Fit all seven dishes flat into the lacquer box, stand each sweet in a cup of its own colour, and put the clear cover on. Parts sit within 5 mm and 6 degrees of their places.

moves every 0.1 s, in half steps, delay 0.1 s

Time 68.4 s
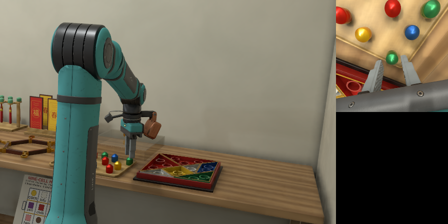C510 R472607600500600500457500590034

hold
hold
R501498498
R501498498500500500497
R501498498500500500496
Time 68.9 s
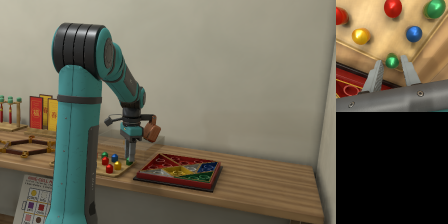C510 R472610600500600500457500590034

hold
R501498498500500500497
hold
R501498498500500500497
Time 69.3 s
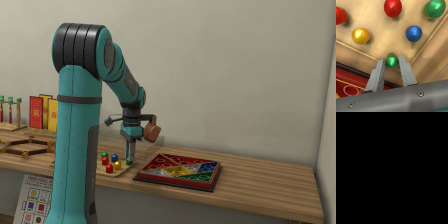C510 R472610600500600500457500590027

hold
R499496497500500500497
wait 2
R501488498
R501474498
